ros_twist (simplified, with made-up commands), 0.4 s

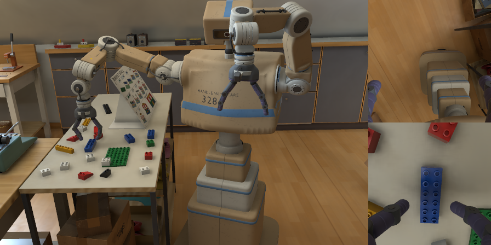R 283 -570 51, 0 0 -100, -38 93 0, 54, tips 0 -35 146, 0 35 146. L 389 129 292, 0 0 -100, 0 -100 0, 126, tips 0 75 146, 0 -74 147. Base. Camera 1410 326 666, -86 -34 -38, -35 94 -3

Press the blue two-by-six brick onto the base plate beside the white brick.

right_twist: {linear: {x: -0.002, y: 0.000, z: -0.042}, angular: {x: 0.00, y: 0.00, z: 0.00}}
right_gripper: {position: 0.045}
right_thumb: {thumb_x: 0.000, thumb_y: 0.011, thumb_z: 0.000}
right_index: {index_x: 0.000, index_y: -0.013, index_z: 0.000}
left_twist: {linear: {x: 0.000, y: 0.000, z: 0.000}, angular: {x: 0.00, y: 0.00, z: 0.00}}
left_gripper: {position: 0.126}
left_thumb: {thumb_x: 0.000, thumb_y: 0.000, thumb_z: 0.000}
left_index: {index_x: 0.000, index_y: 0.000, index_z: 0.000}
cmd_vel: {linear: {x: 0.000, y: 0.000}, angular: {z: 0.000}}
